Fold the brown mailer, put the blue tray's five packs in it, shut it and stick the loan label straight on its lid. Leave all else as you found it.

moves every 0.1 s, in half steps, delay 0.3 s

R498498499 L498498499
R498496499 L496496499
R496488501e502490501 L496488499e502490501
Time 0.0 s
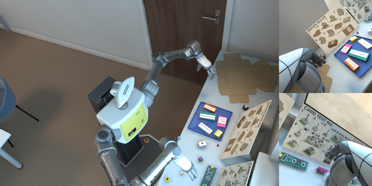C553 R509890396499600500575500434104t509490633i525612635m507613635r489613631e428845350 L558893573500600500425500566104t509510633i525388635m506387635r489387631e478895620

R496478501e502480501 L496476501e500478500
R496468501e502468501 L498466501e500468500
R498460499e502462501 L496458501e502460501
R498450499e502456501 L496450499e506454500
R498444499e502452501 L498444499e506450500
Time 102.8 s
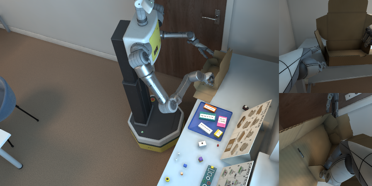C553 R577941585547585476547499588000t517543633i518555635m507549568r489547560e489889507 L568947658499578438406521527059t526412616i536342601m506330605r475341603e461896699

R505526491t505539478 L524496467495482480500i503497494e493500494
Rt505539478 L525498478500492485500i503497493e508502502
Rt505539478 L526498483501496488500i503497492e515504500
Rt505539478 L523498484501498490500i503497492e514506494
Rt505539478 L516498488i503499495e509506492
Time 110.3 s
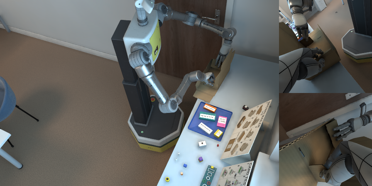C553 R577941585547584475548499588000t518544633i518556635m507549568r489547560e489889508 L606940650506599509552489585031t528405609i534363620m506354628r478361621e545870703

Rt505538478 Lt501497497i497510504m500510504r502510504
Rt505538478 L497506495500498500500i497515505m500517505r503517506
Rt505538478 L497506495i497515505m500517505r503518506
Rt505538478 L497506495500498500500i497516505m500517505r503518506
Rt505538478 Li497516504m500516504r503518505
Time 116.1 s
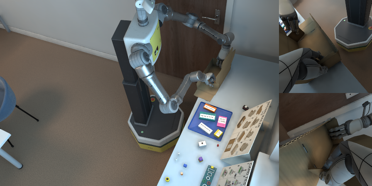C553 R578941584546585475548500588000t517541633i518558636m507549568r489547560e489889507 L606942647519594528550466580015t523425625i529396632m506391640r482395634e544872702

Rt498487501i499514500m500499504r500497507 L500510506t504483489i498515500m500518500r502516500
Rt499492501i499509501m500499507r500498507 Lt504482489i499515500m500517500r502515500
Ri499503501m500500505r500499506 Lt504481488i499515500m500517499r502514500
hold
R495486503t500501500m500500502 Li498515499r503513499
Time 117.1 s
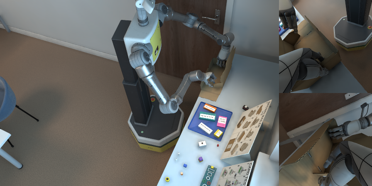C553 R576938585546585475548500588014t515530634i516572636m507547577r489544571e490888506 L606943648519593531549464579012t522432629i528405633m505403641r483408635e544872702

R505486595504506495500t501504500i501494500 Li498516499m501516499r502512499
R509488605504506493500t501504500i501494500
R510488603505506491500i500494500
R508488602505506491500t500503500i500494500e514516594
R510490601505506491500t500503500i500494500e514510594
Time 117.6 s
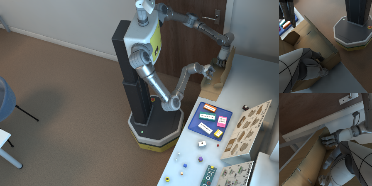C553 R575928597548584475550497587007t516533634i517567636m507547580r489544571e493890514 L606943648519593531549464579012t522432629i528405633m505403641r483408635e544872702

R515492600505506491500t501504501i501494500e514504596
R524496597505506491500t501504500i501495499e521494592 Lm501515499
R538502592505506491500t501505500e548472577
R548506587507506492500t501505500e573450565 Lr502510499
R553508584507504492500t501505500e581438565
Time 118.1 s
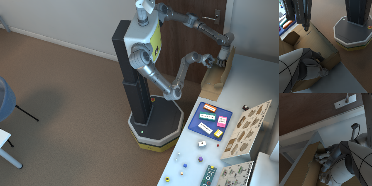C553 R579926623552582475554491583000t516538634i517558636m507547580r489544571e497893539 L606943648519593531549464579012t522433629i528406633m505404641r483409635e544872702

R540512562506502493500t500505499i500496499e562448551
R521516529t502519492i503481492m500500498r500500498e534470525 Lr502510500
R503520503502500499500t504533483i507466482m500500496r500500497e516486503
R499522496t506541475i509458473r500500497e511492499
R499520496t506540476m500500497r500500497e510490501
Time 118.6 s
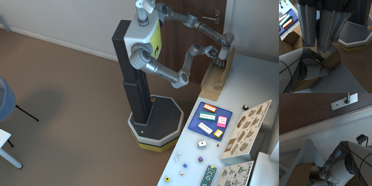C553 R590928646556579475558484580000t517543635i518557636m507547580r489544571e512882558 L606943648519593531549464579012t522433629i528406633m505404641r483409634e544872702

R499520498t506540476m500500497r500500497e510492503 Li498516499m501515499r502510499
R501522498t505540476m500500497r500500497e505494504
Rt505540476m500500497r500501497 L499506502i498516499
Rt506540476m500500497r500501497 Li499516499r502510499
Rt506540476m500500497r500501497
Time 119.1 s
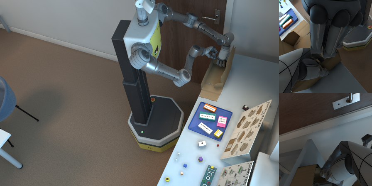C553 R591931646558578476557482580000t518546634i518555635m507547575r489544567e515880558 L606943648519593531549464579012t522433629i528406633m505404641r483410635e544872702

Rt506540476m500500497r500501497
Rt506540476m500501498
Rt506540476m500501498r500501499 Li498516498
Rt506540476m500501499r500501499
Rt506540476m500501499 Li498517498
Rt506540476
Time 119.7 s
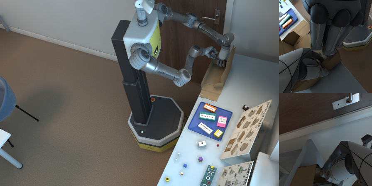C553 R591931646558578477557481580000t518546634i518555635m507548568r489546561e516879558 L606943648519593531549464579011t522433629i528407633m505405641r484411634e545872702

Rt505540476
Rt505540476
Rt505540476
Rt505540476
Rt505540476
Rt505540476 Li498517498
Rt505540476 Lm501514498r501509500
Rt505540476
Rt505540476
Rt505540476 Li498517498m501514499
Rt505540476
Rt505540476
Rt505540476 Li498518498
Rt505540476 Lr502508499
Rt505540476
Rt505540476
Rt505540476
Rt505540476
Rt505540476
Rt505540476
Rt505540476
Rt505540476 Lr501507500
Rt505540476
Rt505540476
Rt505540476
Rt505540476
Rt505540476
Rt505540476 Li498519498
Rt505540476
Rt505540476
Rt505540476
Rt505540476
Rt505540476
Rt505540476
Rt505540476
Rt505540476
Rt505540476
Rt505540476
Rt505540476
Rt505540476
Rt505540476
Rt505540476 Li498519497
Rt505540476
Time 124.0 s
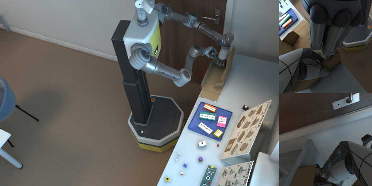C553 R591931646558578477557481580000t518546634i518555635m507549568r489546560e516879558 L606943648519593531549463579010t522434629i528408633m506406641r484411635e544872702

Rt505540476i509458473
Rt505540476
Rt505540476
Rt506540476 Li498520497
Rt506540476
Rt506540476
Rt506540476 Lr501506499
Rt506540476
Rt506540476
Rt506540476 Lr501506500
Rt506540476
Rt506540476
Rt506540476
Rt506540476 Lm501514498
Rt506540476
Rt506540476
Rt506540476
Rt506540476
Rt506540476
Rt506540476
Rt506540476
Rt506540476
Rt506540476
Rt506540476
Rt506540476
Rt506540476 Li498520497
Rt506540476
Rt506540476
Rt506540476
Rt506540476
Rt506540476
Rt506540476 Li497521497
Rt506540476
Rt506540476
Rt506540476
Rt506540476 Lr501505500
Rt506540476
Rt506540476
Rt506540476
Rt506540476 Lm500514498
Rt506540476
Rt506540476
Rt506540476
Rt506540476
Rt506540476
Rt506540476
Rt506540476
Rt506540476 Li498521496
Rt506540476
Rt506540476
Rt506540476 Lm501513499
Rt506540476
Rt506540476
Rt506540476
Rt506540476
Rt506540476
Rt506540476
Rt506540476
Rt506540476
Rt506540476
Rt506540476
Rt506540476
Rt506540476
Rt506540476
Rt506540476 Li498521496
Rt506540476
Rt506540476
Rt506540476
Rt506540476
Rt506540476
Rt506540476
Rt506540476
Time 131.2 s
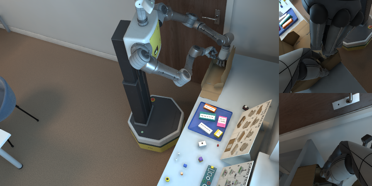C553 R591931646558578477557481580000t518546634i518555635m507549568r489546560e516879558 L606943648519593531549463579009t522434629i528409632m506407641r484412635e544872702

Rt506540476
Rt506540476
Rt506540476
Rt506540476
R501510498t506540476e509494498
R501490498t506540476e524480490
R501480498505504504500t504536480i508463477m500500501r500500501e529476488
R499478498516514503500t501515492i503484491m500499505r500498505e517482490
R493488496525522501500t497489500i498514501m500499509r500497507e506494495
R492496498529524502500t496480500i497522500m500501508r500499506e501498498 Lr501505500
R492498498529522502500m500500506r500499506e500500500
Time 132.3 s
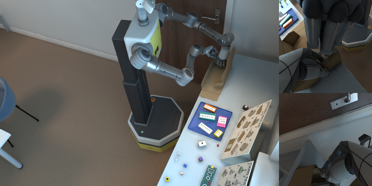C553 R591929646556580477559480578000t518545634i518555635m507549568r489546561e519876556 L607943648519593531549464579009t522434629i528410632m506407641r484412635e544872702

R494498498529522502500r500500505e499498502
R492498498529524500500i500503500e499498502
R492498500529524500500m500499501r500500501e501498504
R494498500529524500500e496504505
R494498498529522502500
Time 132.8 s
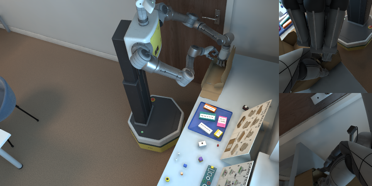C553 R589928646551585487574464557020t515526634i516576635m507548579r489544571e520876555 L606943648519593531549464579009t521434630i528410632m506407641r484412635e544872702

R492498498529524502500e481516507
R492498498529524500500e489508509
R494498498529524500500e493504510
R494498498529522502500
R492498498529522502500e484514512
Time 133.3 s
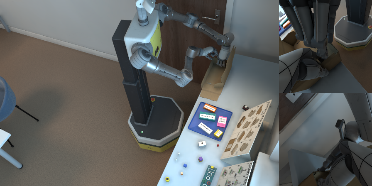C553 R588928647548588500584454529021t514525634i516576635m507547580r489544571e518878556 L606943648519593531549464579009t521434630i528410632m506407641r484412635e544872702

R492498500527524500500e490506512
R494508498521518500500e496500513 Li497521496
R499524498510510501500e496502513
R501532496e494504513
R501524498500500500500
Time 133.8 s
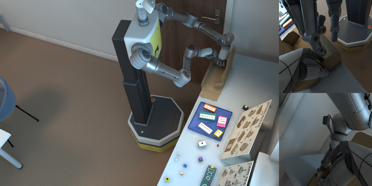C553 R587928647549586513587451497021t514525634i516576635m507547580r489544571e515880558 L606943648519593531549464579009t521434630i528410632m506408641r484412635e544872702

R501512496502494494500t501503500i500497500
R504506493500486485500t500504499i500496499
R505502491501480484500t501515497i502485496m500500498r500500498
R504502493501480488500t500498500i500498500m499500501r500499500
R504502493500484492500t500500501r500500501
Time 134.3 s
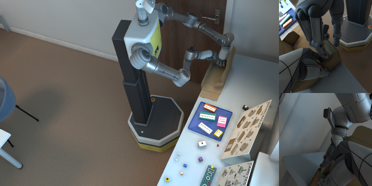C553 R588934647552584515585448499017t515527634i517574635m507547580r489544571e514881558 L606943648519593531549464579009t521434630i528410632m506408641r484412635e544872702

R507502492500486494500t500505499i500501500m500501500r500501500 Li497523496
R505506491499488496500t500508499i500496499m500500498r500501498
R505512491t500509499i500495499m500500497r500500497 Lm500513498
R506514493t500507499i500497500m500500497
R506520493t500505499i500498500
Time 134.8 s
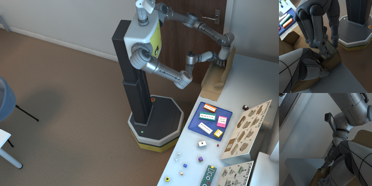C553 R588934647555580523581442510016t515526634i517570634m507547579r489544571e516880553 L607943648519593531549464580009t521434630i527410632m506408641r484412635e544872702

R508522494t500505499
Rt500504499
R510520493
hold
hold
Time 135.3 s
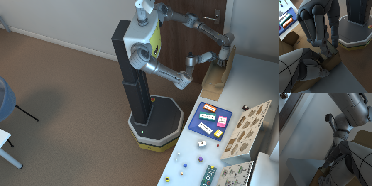C553 R587934647556579524579440511014t515529633i517572635m507547576r489544568e516880552 L607943648519593531548463579009t521435630i527411632m506409641r484413635e545872701

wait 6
Li499520496m501511499r501503499
Li499518497m501508499r501500500
Li499516497m501506499r500498500
Li499514498m501505500r500497500
Li499513498m501504500
Li499511499m501502500r500506499
Li499510499m501502500
Li500510499m501502500r499505499
Li500511499r499503500
Lm501501500
Li499510499r500504500
hold
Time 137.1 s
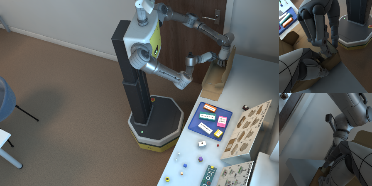C553 R587935647557579525579440511014t515530633i517572635m507547576r489544568e516880552 L607943648520593532548463579010t522434629i528409632m506407641r483411634e545872701

hold
Lr501505499
Li500510500
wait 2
R512514493 Lr501506500
R514508494
R516506494 Li499510499m500501500
R514506494
hold
R512508493 Li500509500
R512512493
R510516493
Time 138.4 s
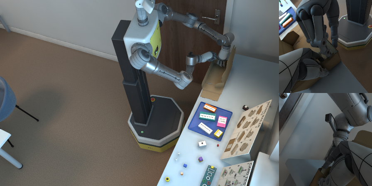C553 R588934647556579524580441511016t515526633i517569634m507547576r489544568e516880552 L607943648520593532548463579010t522434629i527409632m506406640r484411634e545872702

R510518493
R510522493
hold
hold
hold
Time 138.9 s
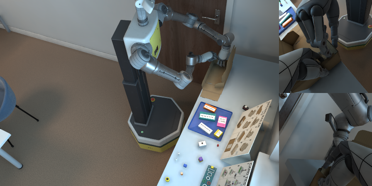C553 R588934647556579524580441511016t515526633i517569634m507547576r489544568e516880553 L607943648520593532548463579010t522434629i528408632m506406640r484411634e545872701

hold
hold
Li500509500
hold
hold
hold
Li500507500
Li500506500r500504500
Lr500503500
Li500505500r500502500
Lr500502500
Lr500501500
Li500505500
hold
hold
Li500505500
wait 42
R510512495t500505500m500500501 L494508500
R507504496t500504500i500499500m500500502r500500501 L493510502
R503496497t500501501i500503501m500500502r500500502 L495512503i500505500
R501490498t500499500i500505501m500500502r500500503 L494516505i500505500
R503490497m500500502
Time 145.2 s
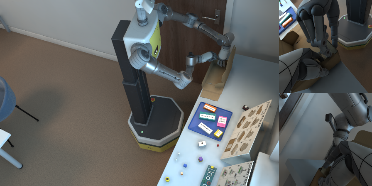C553 R588934647556579524579440511016t515527633i517570634m507547576r489544568e516880553 L607943649520593532548463579011t522433629i528407632m506405640r484410634e545872701

R507494496t500501500i499502500m500500502 Lm500504501r500501500
R508498494
R510498493t501505500
R513498491
R513500491t501508499
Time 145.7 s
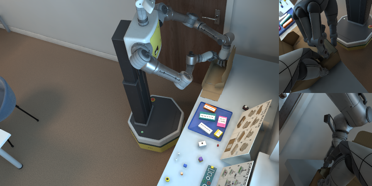C553 R589933647555580524580441512022t514523634i517575635m507547579r489544571e516880552 L607943649519593531549464579010t522432629i528407632m506405640r484410634e545872702

Rt502510499
R511502491t502512498
R511506491t502513498
R510512493t502514498
R509516492t503515498
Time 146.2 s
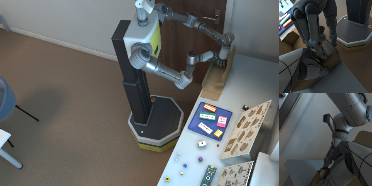C553 R589933647554580524581442511025t513520635i516575635m507547580r489544571e517879552 L607943649520593530548464580010t522432629i528407632m506405640r484409634e545872702

R510520493t503515498
R510520493
R512520493t501507499i500498500
Rt500509498i501490498m500500498r500500498
Rt501514497i502482496m500500496r500500497
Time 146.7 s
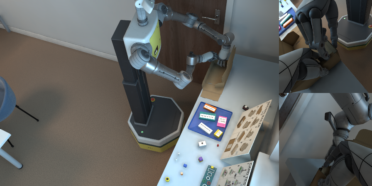C553 R589935647554580524581442511020t514525634i516576635m507547580r489544571e516880553 L607943649520593531548464580010t522432629i528407632m506405640r484409634e545872702

Rt501520495i503476494r500500497
Rt502524494i504473492m500500497r500500497
Rt502524494m500500497r500500497
Rt502523494i503476492m500500497r500500497
Rt502522495i502478494m500500497r500501497
